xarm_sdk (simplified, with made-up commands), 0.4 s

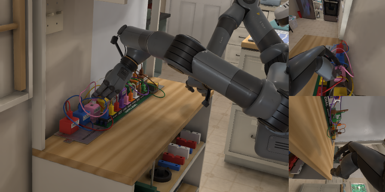R 381 -271 52, -5 -77 -63, 93 -27 25, 18, tips 17 22 124, 26 70 125, 6 44 74, -13 41 67. L 672 74 92, 64 -2 -76, 22 -95 21, 1, tips 13 -34 122, 25 -58 124, 6 -45 64, -14 -43 57. Base. Camera 133 1359 607, 26 -90 -34, -95 -31 8
right.set_servo_cartesian([381.2, -271.0, 51.7, 158.6, 47.1, 57.9])
right.set_gripper_position(159)
right.move_thumb(16.6, 22.5, 123.8)
right.move_index(25.6, 70.3, 125.2)
right.move_middle(5.6, 43.6, 74.5)
right.move_ring(-13.1, 40.5, 67.0)
left.set_servo_cartesian([671.9, 74.3, 92.2, 164.4, -37.4, 22.9])
left.set_gripper_position(6)
left.move_thumb(13.1, -34.5, 122.4)
left.move_index(24.5, -58.4, 124.4)
left.move_middle(5.6, -44.8, 63.8)
left.move_ring(-13.6, -42.9, 56.7)
base.move(0.0, 0.0, 0.0)

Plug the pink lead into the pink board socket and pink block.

right.set_servo_cartesian([381.6, -271.2, 51.6, 158.7, 47.0, 57.9])
right.set_gripper_position(163)
right.move_thumb(16.7, 22.3, 123.9)
right.move_index(25.3, 70.2, 125.2)
right.move_middle(5.6, 43.7, 74.3)
right.move_ring(-13.2, 40.5, 67.1)
left.set_servo_cartesian([683.2, 70.0, 83.7, 159.8, -35.1, 32.1])
left.set_gripper_position(0)
left.move_thumb(18.7, -53.3, 115.9)
left.move_index(22.5, -39.6, 116.3)
left.move_middle(5.6, -44.9, 63.8)
left.move_ring(-13.5, -43.0, 56.7)
